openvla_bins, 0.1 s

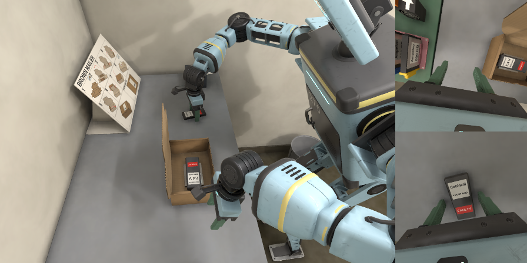R -16 -87 1179, 0 69 73, -29 -70 66, 76. L 43 225 683, -26 69 68, -10 -71 69, 60. Base. Camera 801, 0 -70 -72

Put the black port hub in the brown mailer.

128 128 128 128 128 128 84 128 128 128 128 128 128 140 128 128 128
